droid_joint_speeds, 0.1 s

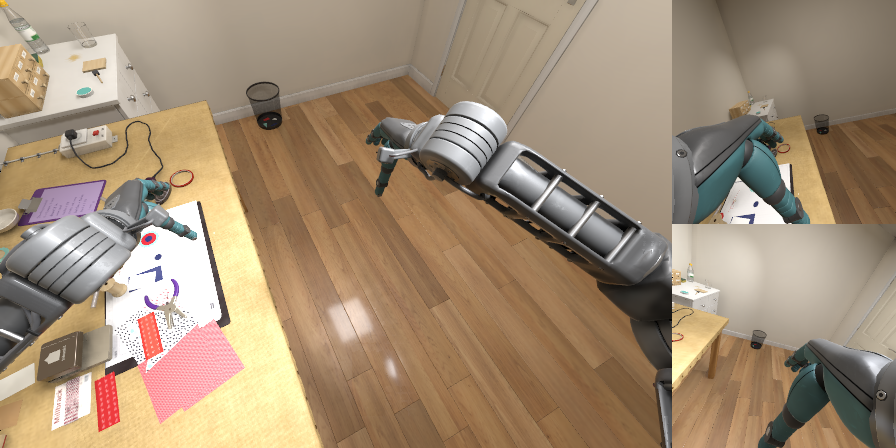R joints 79 34 -67 102 -129 70 -120, 619 -38 1114, 15 26 -95, 97 15 19, 96, tips 15 -12 123, 21 106 124, 4 106 125, -13 107 122. L joints 17 62 -8 140 27 -94 88, 492 332 1085, 43 -13 -89, -70 -68 -24, 96, tips 15 12 123, 21 -106 124, 4 -106 125, -13 -107 122. Torso joints 422. Base. Camera 230 6 1493, 54 5 -84, 9 -100 0

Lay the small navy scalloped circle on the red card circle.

[0.00, 0.01, 0.00, 0.01, 0.00, 0.00, 0.00, 0.00, 0.000, 0.000, 0.000, 0.000, 0.000, 0.000, 0.000, 0.000, 0.000, 0.000, 0.000, 0.000, -0.01, 0.00, 0.00, 0.01, 0.00, 0.00, 0.01, 0.00, 0.000, 0.000, 0.000, 0.000, 0.000, 0.000, 0.000, 0.000, 0.000, 0.000, 0.000, 0.000, 0.000, 0.000, 0.000, 0.00]
